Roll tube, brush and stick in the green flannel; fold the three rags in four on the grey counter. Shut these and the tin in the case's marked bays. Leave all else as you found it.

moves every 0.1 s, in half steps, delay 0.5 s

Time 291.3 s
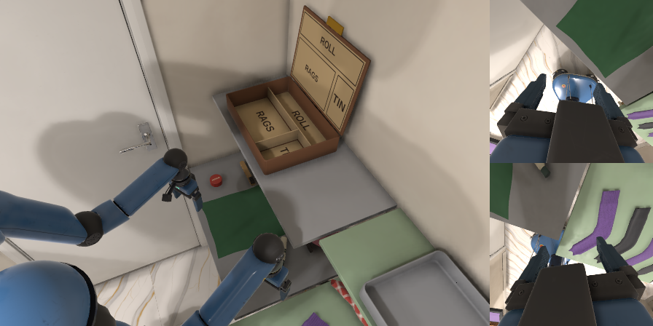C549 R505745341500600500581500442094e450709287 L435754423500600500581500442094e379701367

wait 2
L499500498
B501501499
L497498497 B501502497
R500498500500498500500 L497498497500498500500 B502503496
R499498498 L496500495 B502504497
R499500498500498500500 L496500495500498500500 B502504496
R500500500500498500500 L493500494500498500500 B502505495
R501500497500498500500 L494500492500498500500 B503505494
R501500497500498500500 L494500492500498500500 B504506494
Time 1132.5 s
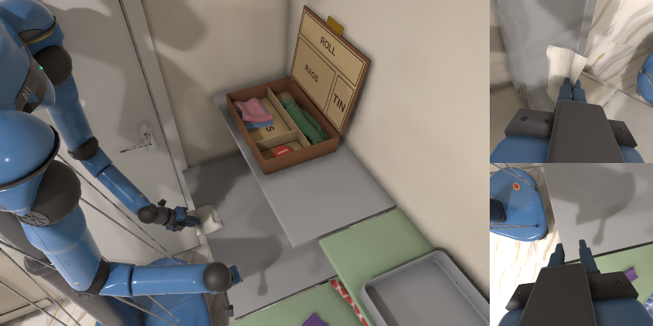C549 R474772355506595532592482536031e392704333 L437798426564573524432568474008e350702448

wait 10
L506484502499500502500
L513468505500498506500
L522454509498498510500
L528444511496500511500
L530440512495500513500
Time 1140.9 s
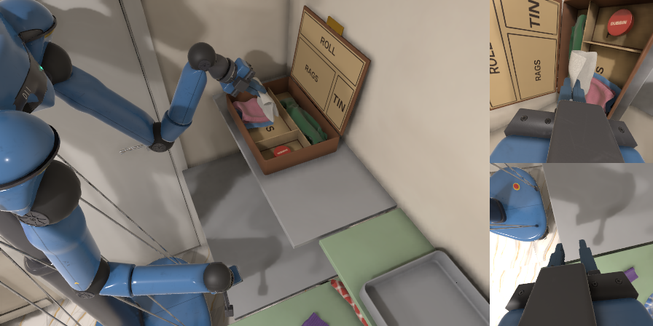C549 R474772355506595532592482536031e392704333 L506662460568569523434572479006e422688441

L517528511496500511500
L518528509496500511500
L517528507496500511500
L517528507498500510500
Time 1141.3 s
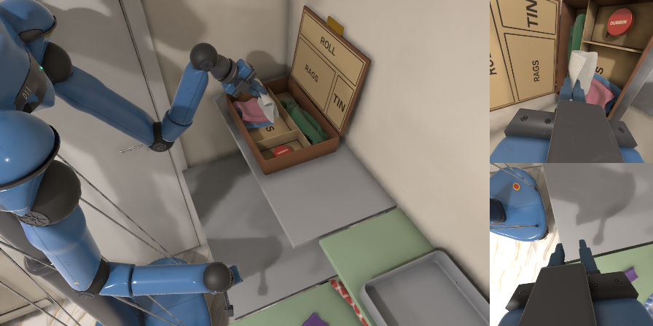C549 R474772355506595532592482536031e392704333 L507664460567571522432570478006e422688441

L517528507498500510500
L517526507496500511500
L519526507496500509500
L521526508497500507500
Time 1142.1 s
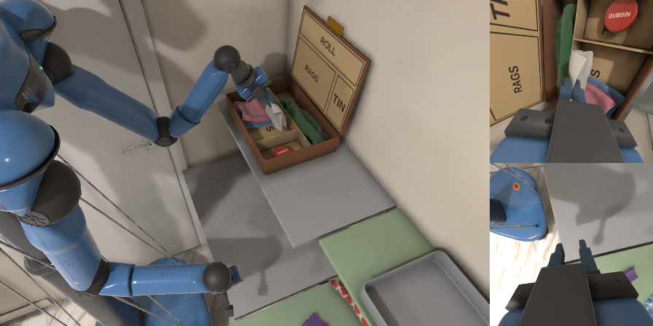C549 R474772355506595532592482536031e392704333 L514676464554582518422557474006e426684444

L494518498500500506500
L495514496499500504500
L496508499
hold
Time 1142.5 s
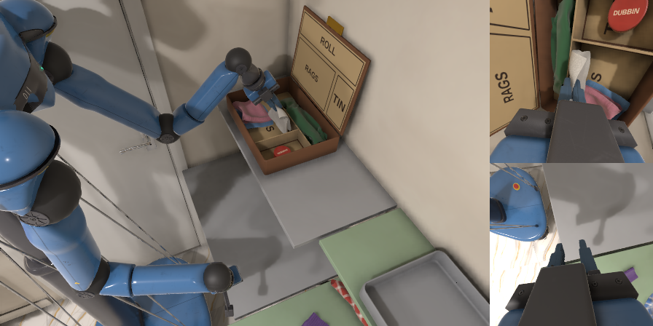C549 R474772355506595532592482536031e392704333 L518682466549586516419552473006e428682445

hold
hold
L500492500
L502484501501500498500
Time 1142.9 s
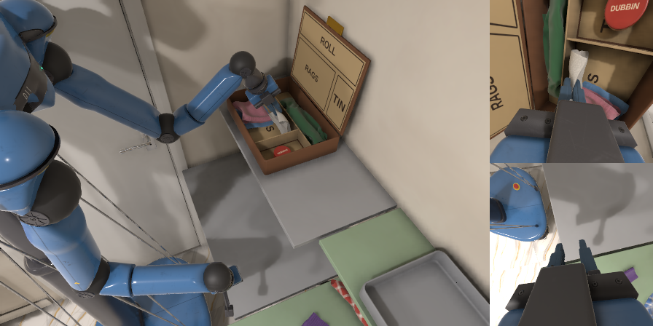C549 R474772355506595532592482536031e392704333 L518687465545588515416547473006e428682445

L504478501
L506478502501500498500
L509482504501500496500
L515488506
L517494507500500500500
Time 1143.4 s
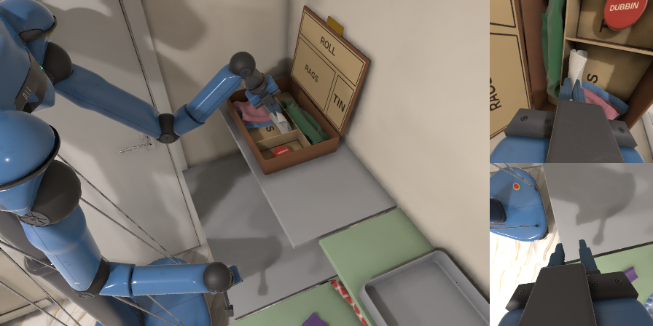C549 R474772355506595532592482536031e392704333 L518687466545588515416547472006e428682445

L515500506499500502500
L506506502499500502500
L494512498499500502500
L483512493499500502500
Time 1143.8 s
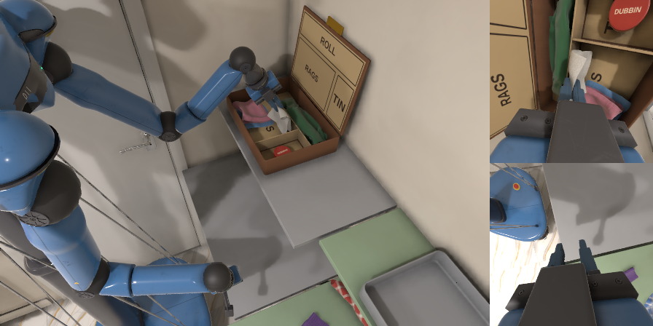C549 R474772355506595532592482536031e392704333 L519682466547587516417549473006e430681446

L478508491499500502500
L478508491499500502500
L483506493499500502500
L489504496
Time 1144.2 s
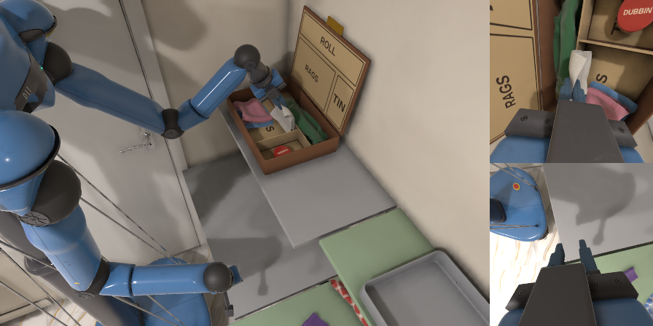C549 R474772355506595532592482536031e392704333 L522682467546587515417549473006e432679446

L493504497499500502500
L494502498
hold
hold
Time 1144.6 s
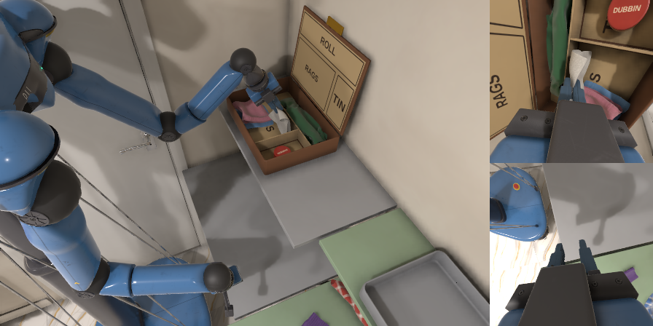C549 R474772355506595532592482536031e392704333 L518684466545588515417548472006e429681445

hold
L496496499
L493494497501500498500
L489494496
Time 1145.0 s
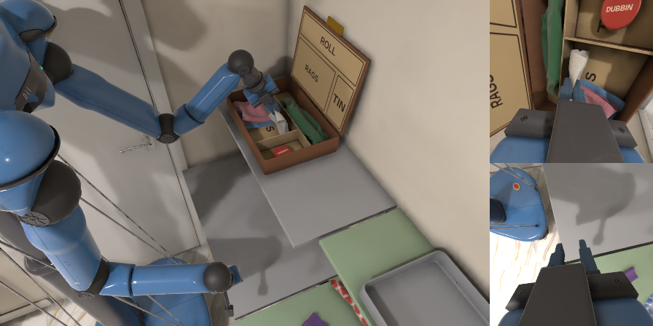C549 R474772355506595532592482536031e392704333 L516685465544588515416547472006e428682445

L485494494501500496500
L484496492
L484500492501502498500
L485502494
L485506494
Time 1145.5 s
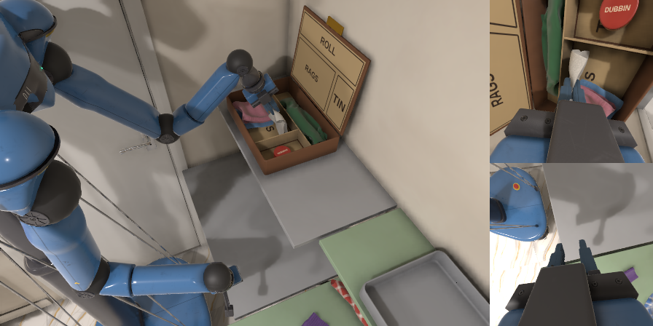C549 R474772355506595532592482536031e392704333 L515685465545588515416547472006e428683445

L486508492499500502500
L488508493
L489510496499500502500
L491512496499500504500
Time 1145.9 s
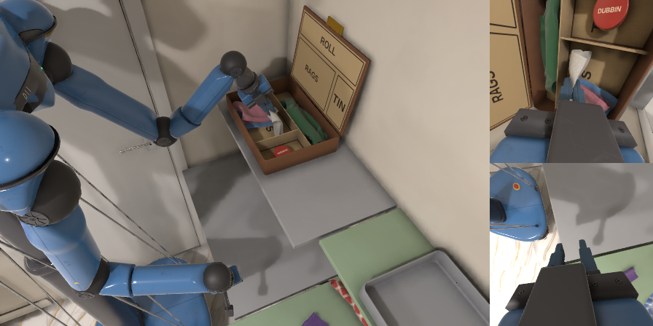C549 R474772355506595532592482536031e392704333 L512684463547587515417549473006e425685444

L493510497
L496506499
L498502499
hold
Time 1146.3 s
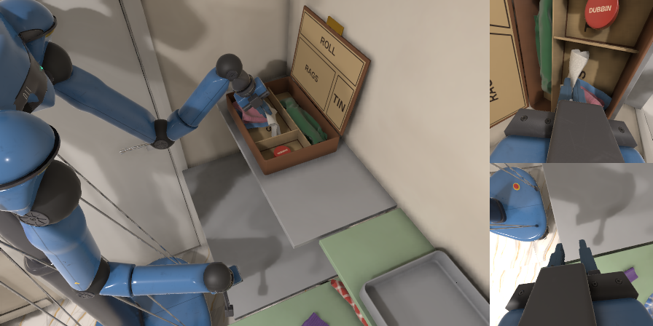C549 R474772355506595532592482536031e392704333 L509686462546587515417549473006e423687443

hold
L504496501499498502500
L507494503
L512492507500498500500
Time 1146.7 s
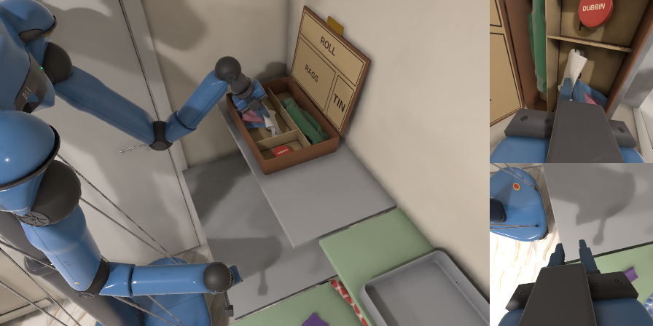C549 R474772355506595532592482536031e392704333 L508688461545588514416547473006e421688443

L516492508500498500500
L516490508500498500500
L516488508500498500500
L516490508500498500500
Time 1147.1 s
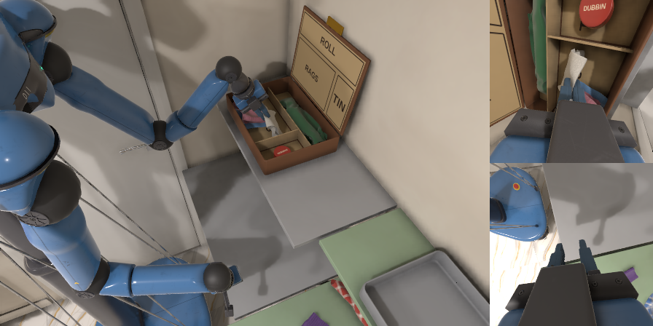C549 R474772355506595532592482536031e392704333 L508687461544588514416547472006e422688443

L517490507500498500500
L517490507500498500500
L519492507500498500500
L518492509500498500500
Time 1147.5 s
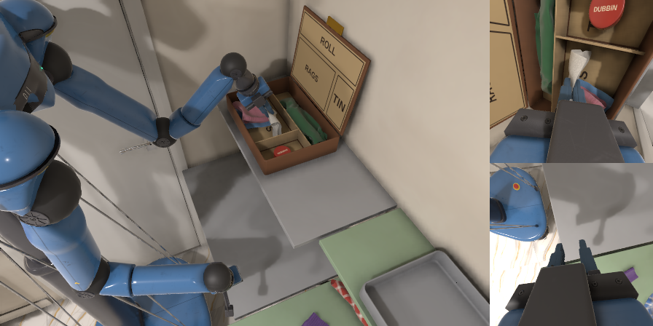C549 R474772355506595532592482536031e392704333 L512685463544588515416547471006e425685444

L518492509499498502500
L519492507499498502500
L517494507499498502500
L515500506499498502500
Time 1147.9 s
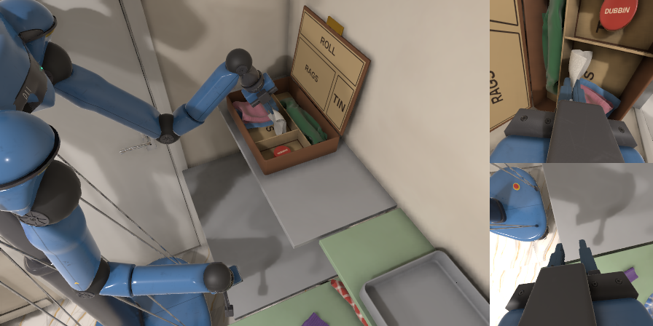C549 R474772355506595532592482536031e392704333 L515684465544588516417547470006e428682445

L513502505499498504500
L509504504499500504500
L506502502
L502502501499500502500
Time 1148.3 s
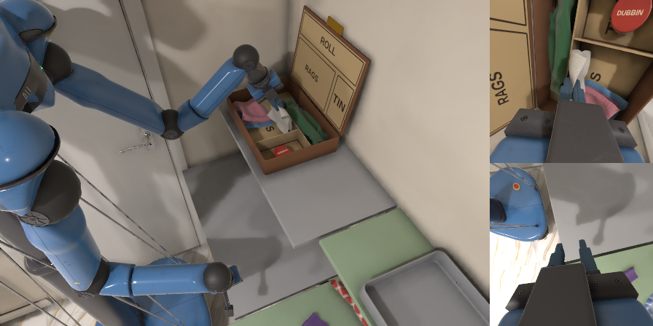C549 R474772355506595532592482536031e392704333 L520682466543589516417545468006e432679446

hold
hold
hold
L493504497504500501500
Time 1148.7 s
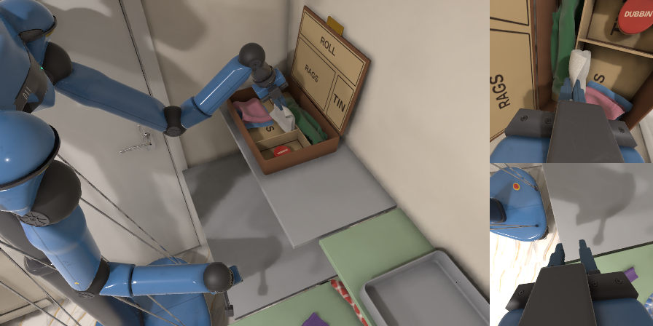C549 R474772355506595532592482536031e392704333 L522683467540590516416543467006e434676446

L486508492506500502500
L480510490506500502500
L476512491506500502500
L473516487504502501500
L473516487
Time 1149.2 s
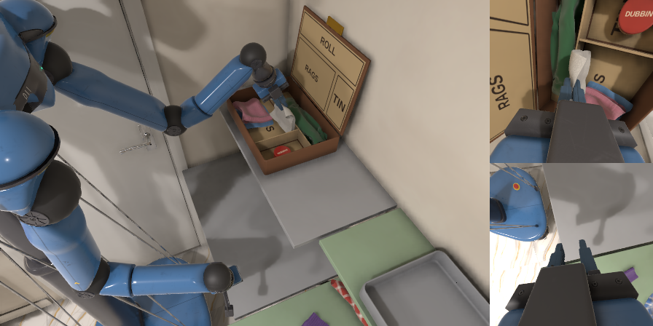C549 R474772355506595532592482536031e392704333 L523683468540590515416543467006e435676447

L476516491502500501500
L479514492
L485510494
L489506496
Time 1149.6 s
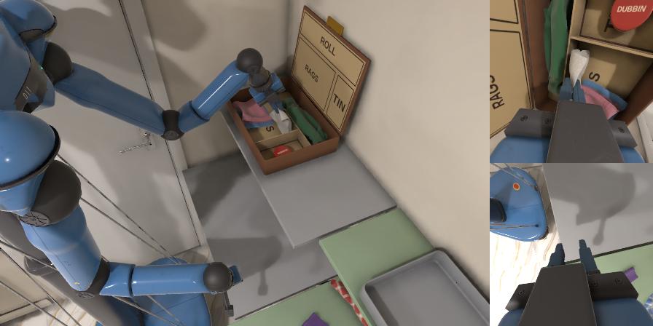C549 R474772355506595532592482536031e392704333 L518685466538590519415543469006e432679444

L494502498
hold
hold
hold
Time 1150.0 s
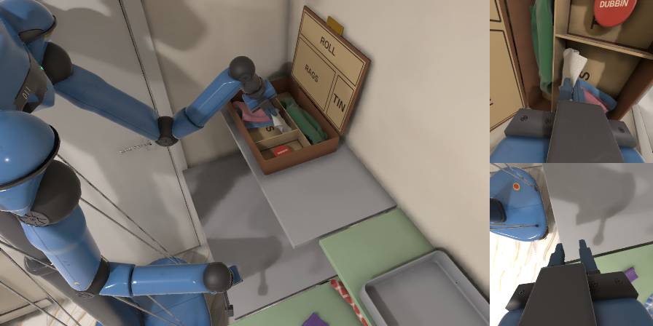C549 R474772355506595532592482536031e392704333 L513689463539590520415543470006e427684443

L494500498
L487502495498500499500
L481504493
L477504493498500499500
L478508491498500499500
L478512491497500501500
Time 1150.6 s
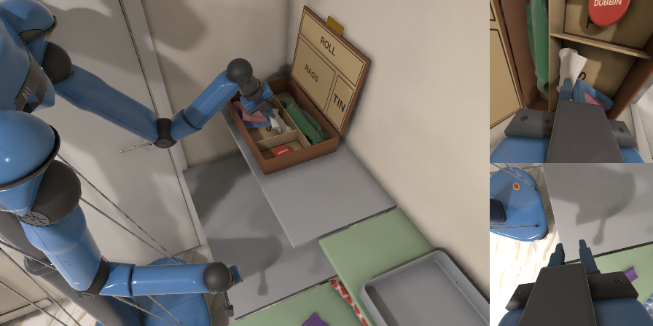C549 R474772355506595532592482536031e392704333 L512690463538590520415543470006e426685442

L479516492496500500500
L483518493495500502500
L487518495494500504500
L491516496494500504500
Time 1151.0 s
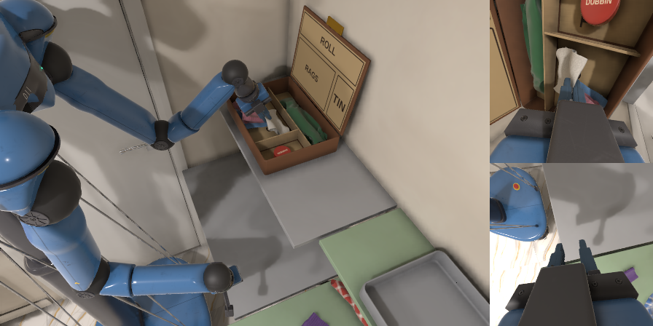C549 R474772355506595532592482536031e392704333 L508690462539590519415543469006e423687442

L494514500496498505500
L496512499497500503500
hold
hold
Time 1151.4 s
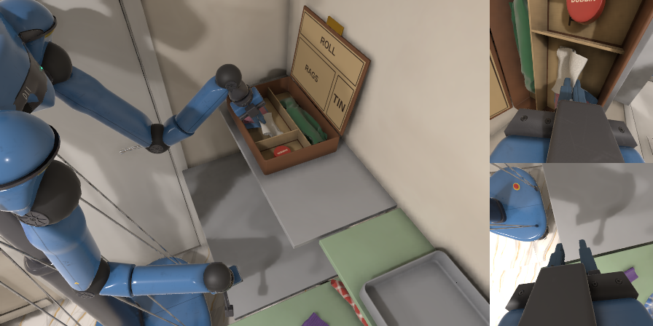C549 R474772355506595532592482536031e392704333 L504694460538591517415542468006e419690441

hold
L498502499499500502500
L496506500
L496508500501498503500
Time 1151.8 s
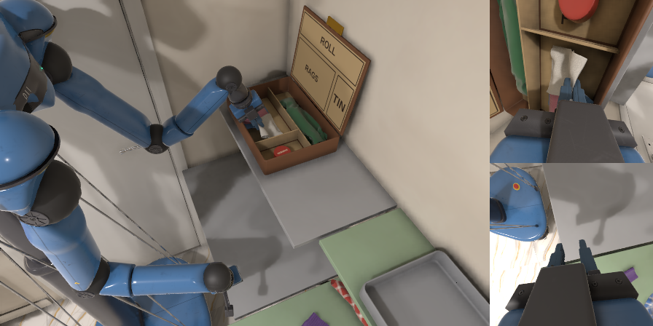C549 R474772355506595532592482536031e392704333 L502697459536592514414538467006e418690442

L496508499
L499504497499500502500
hold
hold
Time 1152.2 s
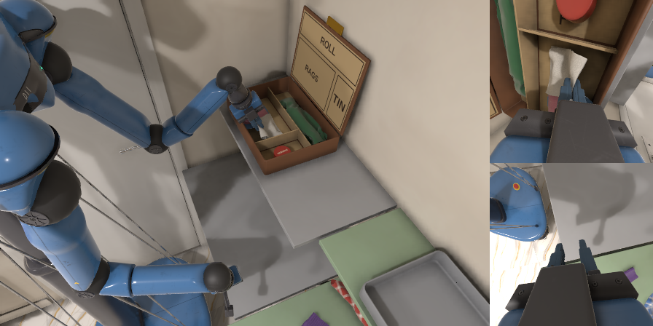C549 R474772355506595532592482536031e392704333 L502698459535593513414538467006e418690442

hold
L499500502500500500512
hold
hold
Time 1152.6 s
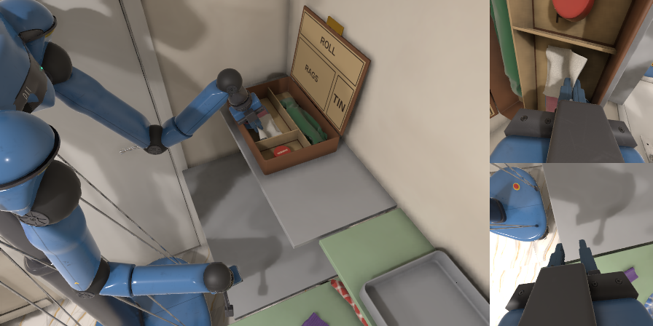C549 R474772355506595532592482536031e392704333 L502699459534593514413537466006e417691441

hold
hold
hold
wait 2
L499494497501500498500
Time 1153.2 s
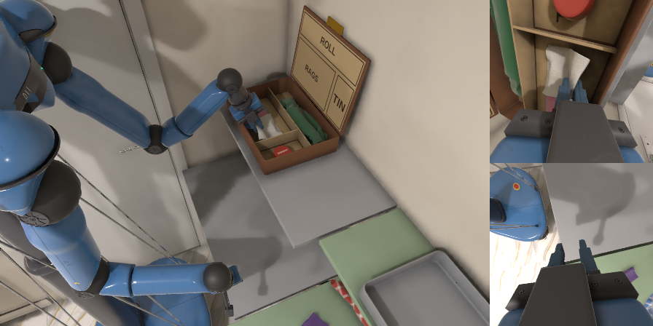C549 R474772355506595532592482536031e392704333 L502699459534593513413537466018e417691442

L497488497501500496500
L494482498502500494500
L493478497503500493500
L491478496503500493500
L491478496503500493500
L493478497503500493500
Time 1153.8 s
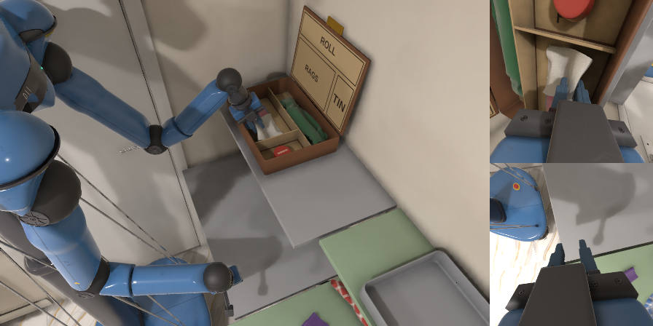C549 R474772355506595532592482536031e392704333 L502698459535593514414537466018e417691442

L493480497503500493500
L493478497503500493500
L494476498503502493500
L494476500503502493500
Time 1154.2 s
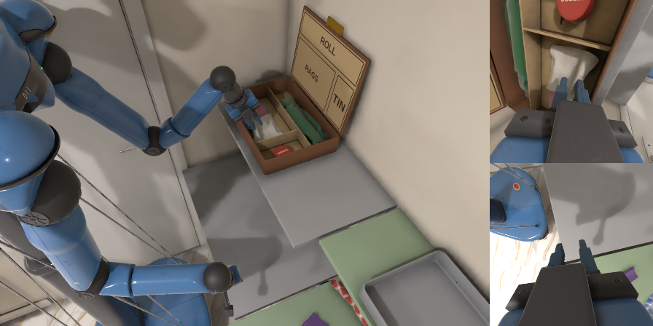C549 R474772355506595532592482536031e392704333 L500694458540590516416543467018e416692441

L493478502503500493500
L495480502503498493500
L497482503502500494500
L497486503501500496500
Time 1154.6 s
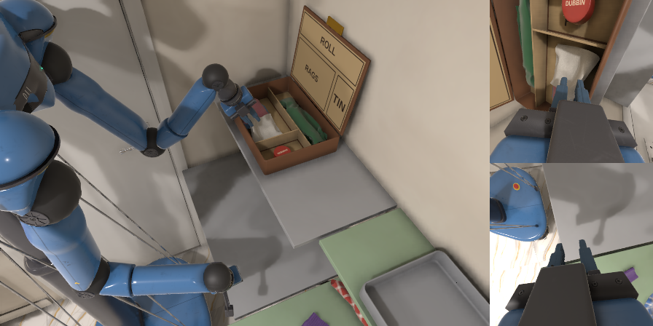C549 R474772355506595532592482536031e392704333 L498689458545588518418548468018e414693440

L497490501501500496500
hold
L500498500
hold
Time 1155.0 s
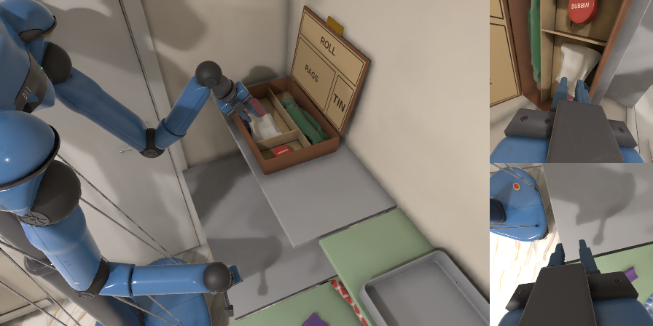C549 R474772355506595532592482536031e392704333 L497684458550584519421553469018e414693440

hold
L500500511500500500497
L501500520499500502495
L501500530
L503500537499500502500
L503500537499500502497
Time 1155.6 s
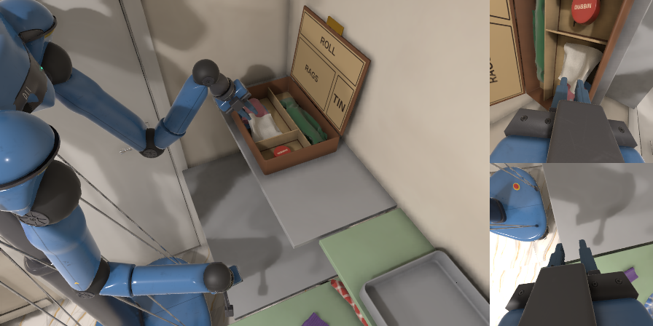C549 R474772355506595532592482536031e392704333 L497683458552583520422555470018e413693440

L500500539499500502495
L500500539499500504500
L501502537499498504500
L502506539498500506500
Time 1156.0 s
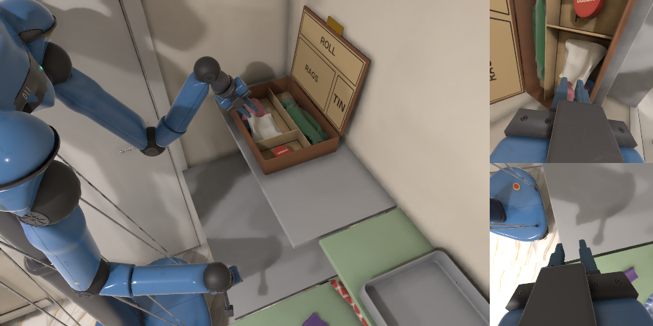C549 R474772355506595532592482536031e392704333 L497683462551584520422555470013e414693442

L502512539497500507494
L500516539497500507500
L500520534497500507500
L496522526497500507500
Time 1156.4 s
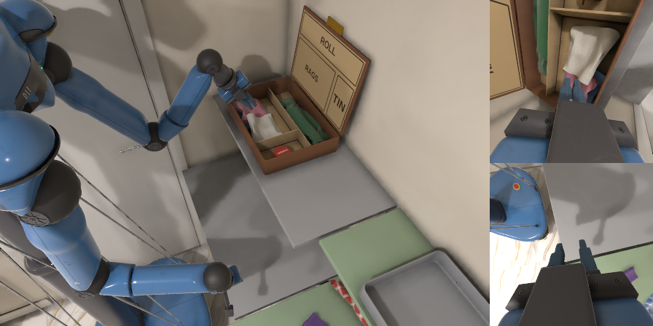C549 R474772355506595532592482536031e392704333 L497683471549585519421553469006e416691446

L494524521497500507500
L492526514496500509500
L495526509496500509500
L496522505498500506500
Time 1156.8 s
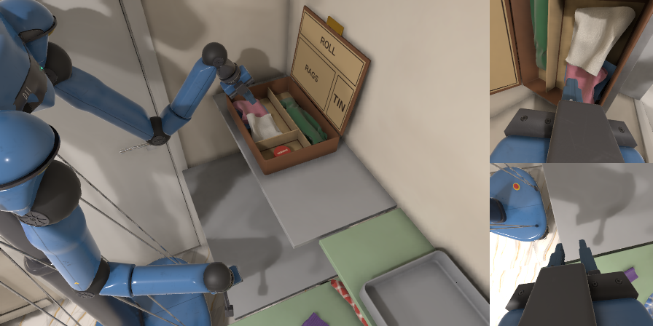C549 R474772355506595532592482536031e392704333 L498685479545588517418548468000e417689451

L497518503499500504500
hold
hold
hold
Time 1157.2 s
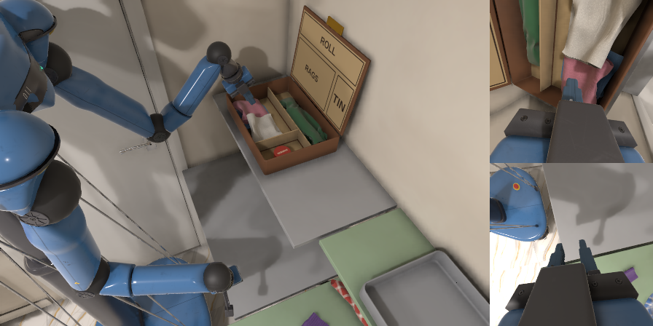C549 R474772355506595532592482536031e392704333 L497691484539591515415542467000e417689453

hold
hold
L496502499
L493504495
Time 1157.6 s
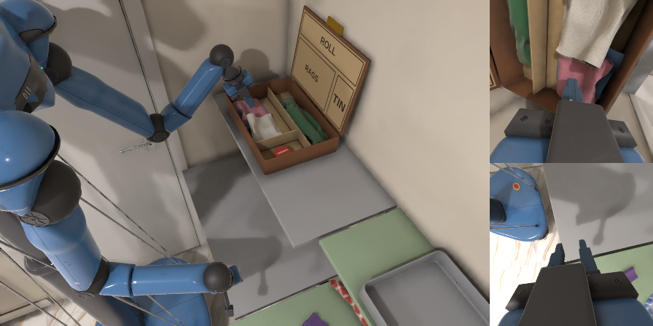C549 R474772355506595532592482536031e392704333 L496695485536592513414538467000e416689454

L491502495502500501500
L489502496
L489504496
L489504496
L491502496
L491502496
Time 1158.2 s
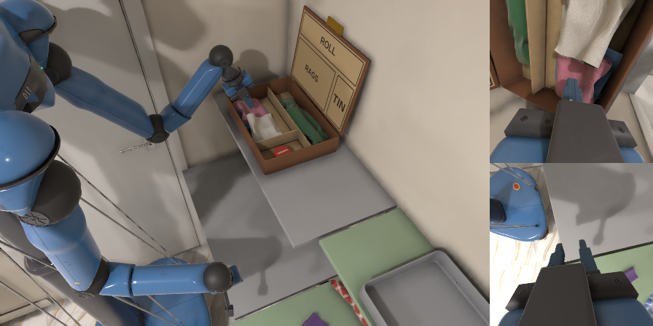C549 R474772355506595532592482536031e392704333 L495695485536592513414538467000e416690453

L489502496
L489502496
L489502496
L491504496
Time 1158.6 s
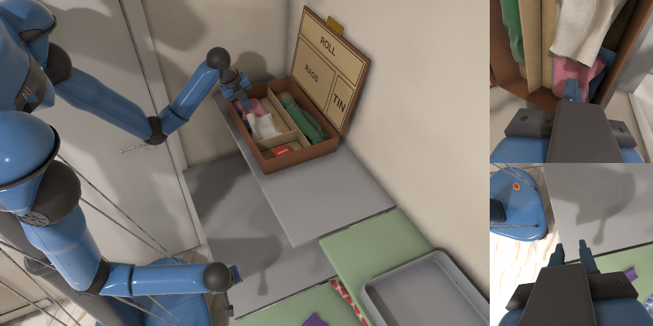C549 R474772355506595532592482536031e392704333 L493696484536592514414538467000e414691452

L493506497499498502500
L494508498
L496510499499500502500
L496510499
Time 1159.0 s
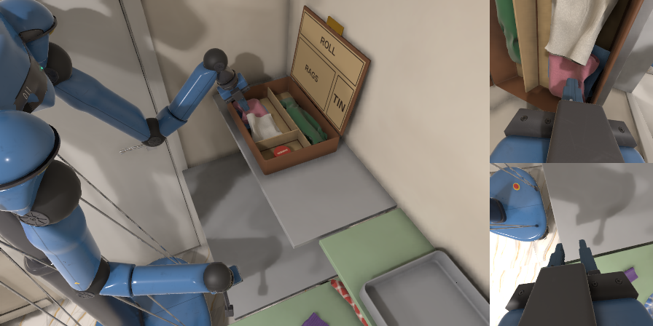C549 R474772355506595532592482536031e392704333 L491696483536592514414538467000e412692452

L498510499499500502500
L498508499
hold
hold
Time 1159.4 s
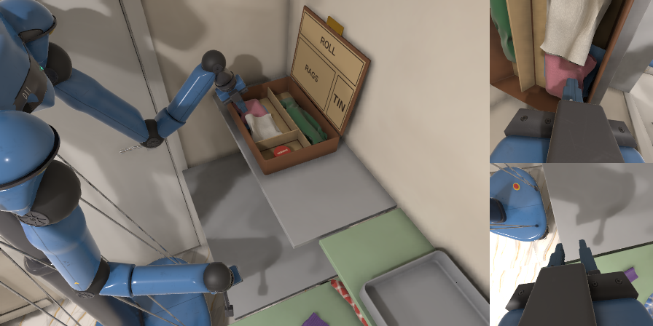C549 R474772355506595532592482536031e392704333 L489698482535593514414538466000e411693451

L500500500
hold
L500498500
L502490501501500498500
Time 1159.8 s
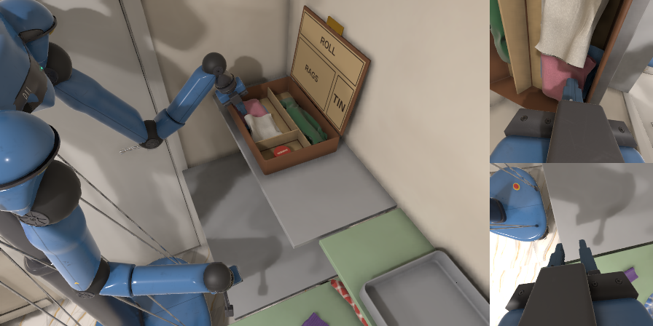C549 R474772355506595532592482536031e392704333 L489700482534593514413536466000e410694451

L504480501501500496500
L506470502503502493500
L510466502504502491500
L515466499501500492500
L523468496500500494500
L530472490502500494500
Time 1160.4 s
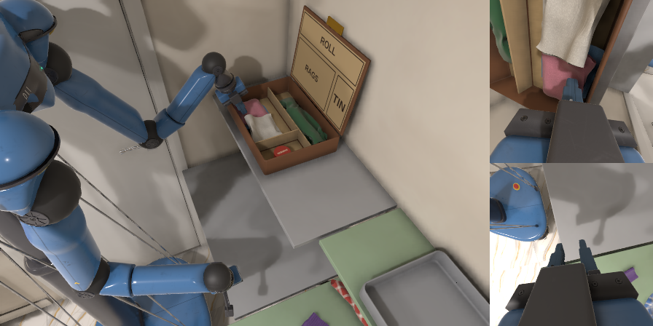C549 R474772355506595532592482536031e392704333 L489699482535593514414537466000e410694451

L532480484502500494500
L530490479501500498500
L527498476
L524502473499500502500
